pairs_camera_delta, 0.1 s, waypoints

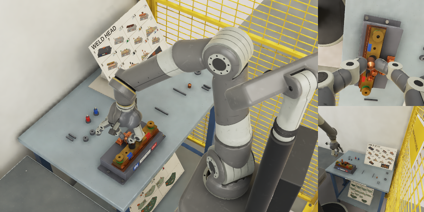R -118 110 1532, -5 64 76, -88 -39 27, 9, tips 0 -17 175, 30 98 175, 0 15 177, -30 97 176. Camera 1446, 0 -66 -75

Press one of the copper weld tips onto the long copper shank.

position x=+12 y=-25 z=+33 rotation rx=-0.9 ry=+1.5 rz=-1.9 grip=-9 thumb thumb_x=+0 thumb_y=+21 thumb_z=-10 index index_x=+0 index_y=-2 index_z=+1 middle middle_x=+0 middle_y=-33 middle_z=-19 ring ring_x=+0 ring_y=-1 ring_z=+0
